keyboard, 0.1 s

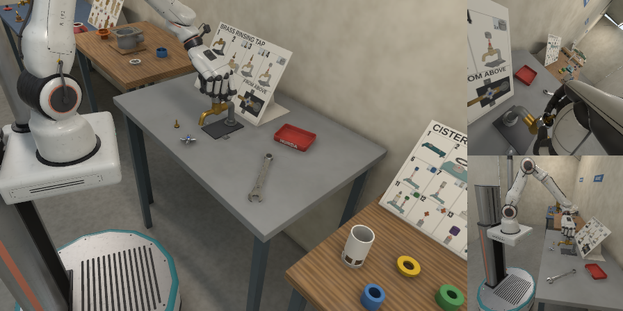R -36 597 1064, 2 100 -2, 80 -3 -60, 17, tips 24 37 155, 25 88 156, 9 63 90, -14 60 80, -31 60 73. Base. Camera 1570, 2 62 78, 100 -4 0

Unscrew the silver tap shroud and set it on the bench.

> d1 q10 x15 middle 0 1 -2 ring -1 1 0
